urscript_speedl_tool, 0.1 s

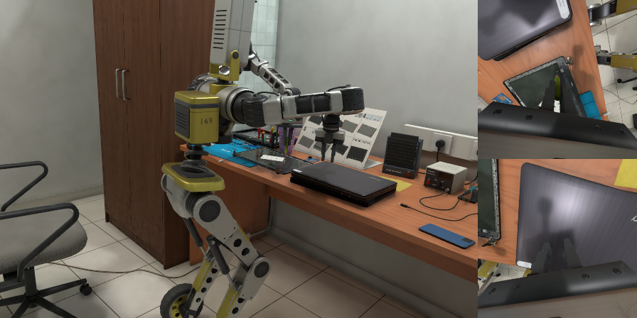R 384 463 1588, 2 100 5, 93 0 -37, 26. L 227 434 1709, -2 100 2, -99 -2 -11, 10. Base. Camera 1320, 1 29 96, 100 -4 0

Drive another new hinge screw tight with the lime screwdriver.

speedl(in_tool([0.000, 0.000, 0.000, 0.00, 0.00, 0.00]), a=5) # right
rq_move(194) # right
speedl(in_tool([0.051, 0.014, 0.026, -0.02, 0.01, -0.81]), a=5) # left
rq_move(255) # left
set_base([0.000, 0.000, 0.00])
